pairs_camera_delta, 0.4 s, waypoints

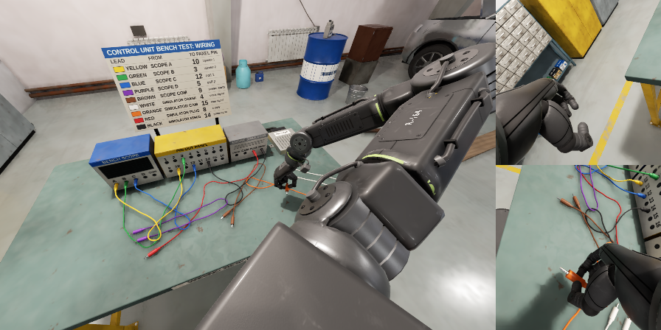R 146 86 634, 38 78 50, -89 16 43, 0, tips 15 30 89, 16 48 91, 5 38 53, -8 34 48, -18 34 43. L -567 464 131, 1 66 75, 99 12 -12, 14, tips 14 -21 91, 14 -58 92, 5 -37 62, -8 -34 56, -18 -33 50. Base. Head -50 46. Camera 604, 0 -70 -72

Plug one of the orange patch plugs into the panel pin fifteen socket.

R: position x=-80 y=-18 z=+15 rotation rx=+4.9 ry=+34.0 rz=+22.2 grip=+1 thumb thumb_x=+3 thumb_y=+19 thumb_z=-13 index index_x=+4 index_y=-20 index_z=-15 middle middle_x=+0 middle_y=+0 middle_z=+0 ring ring_x=-1 ring_y=+1 ring_z=-1 little little_x=+0 little_y=+1 little_z=+0 | L: thumb thumb_x=-1 thumb_y=+0 thumb_z=+0 index index_x=+0 index_y=+0 index_z=+0 middle middle_x=+0 middle_y=+0 middle_z=+0 ring ring_x=+0 ring_y=+0 ring_z=+0 little little_x=+1 little_y=+0 little_z=-1 | base forward=+0 left=+0 turn_left=+0.0
